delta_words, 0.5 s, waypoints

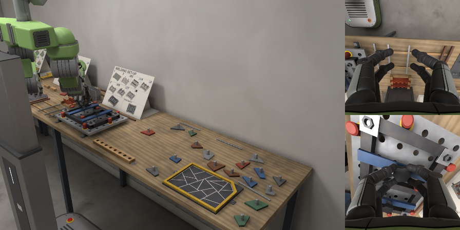R -592 771 1881, 0 100 0, 35 0 94, 19, tips 19 -18 145, 18 16 145, -18 18 146, -18 -20 146. L -923 718 1941, 0 100 -1, -76 0 65, 39, tips 18 27 146, 18 -28 146, -18 -27 146, -18 27 146. Base. Camera 873, 0 41 91, 100 0 0

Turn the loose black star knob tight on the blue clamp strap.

R right 0 ccw 7 open 18t499492501i500509501m500506500r500495500 L right 0 close 1t500500500i500500500m500500500r500499500 B500500500
